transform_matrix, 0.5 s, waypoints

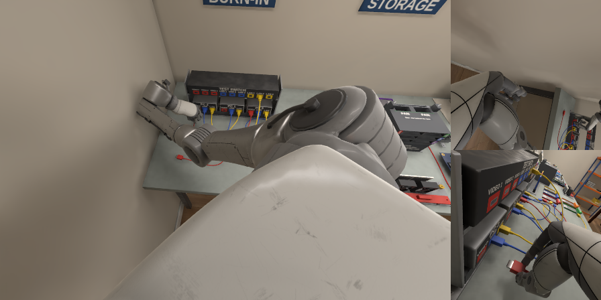R 621 -385 55, 10 -18 -98, -83 -56 2, 4, tips 16 37 133, 17 66 134, 7 49 68, -12 46 60. L 206 228 51, 33 -93 15, -67 -11 74, 104, tips 9 10 133, 25 -112 135, 6 -113 135, -11 -113 131. Base. Head -47 59. Camera 100 -48 751, 36 -38 -85, -73 -69 0
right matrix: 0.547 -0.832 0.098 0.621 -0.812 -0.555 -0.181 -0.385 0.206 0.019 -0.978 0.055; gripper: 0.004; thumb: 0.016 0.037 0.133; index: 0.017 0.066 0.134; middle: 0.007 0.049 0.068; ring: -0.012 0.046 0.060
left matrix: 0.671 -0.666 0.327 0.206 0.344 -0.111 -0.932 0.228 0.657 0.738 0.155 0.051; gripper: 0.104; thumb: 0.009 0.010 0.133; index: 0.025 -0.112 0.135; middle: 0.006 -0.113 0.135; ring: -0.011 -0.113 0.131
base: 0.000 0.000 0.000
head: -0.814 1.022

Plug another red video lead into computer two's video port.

right matrix: 0.601 -0.792 0.111 0.648 -0.771 -0.611 -0.181 -0.417 0.211 0.023 -0.977 0.055; gripper: 0.000; thumb: 0.018 0.069 0.118; index: 0.023 0.034 0.118; middle: 0.007 0.048 0.068
left matrix: 0.671 -0.666 0.327 0.206 0.344 -0.111 -0.932 0.228 0.657 0.738 0.154 0.051
